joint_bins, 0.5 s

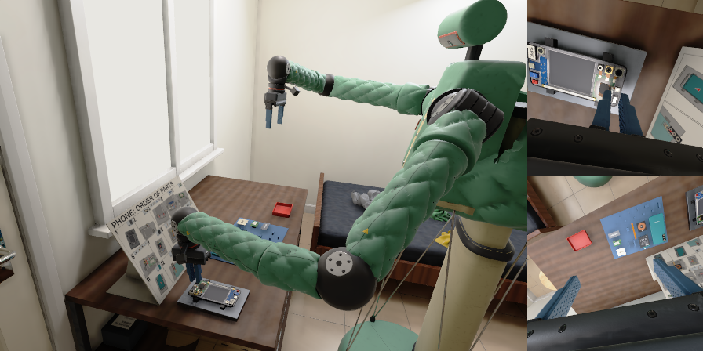R joints 93 22 -82 106 -86 98 -95, 681 82 504, 0 0 -100, 0 100 0, 110. L joints 32 54 -41 85 63 -90 -64, 735 545 59, -12 -2 -99, 98 14 -12, 13. Torso joints 827. Camera 262 1160 720, 36 -86 -36, -91 -41 6

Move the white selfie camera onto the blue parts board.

128 128 128 128 128 128 128 255 128 128 128 124 128 129 125 30 128
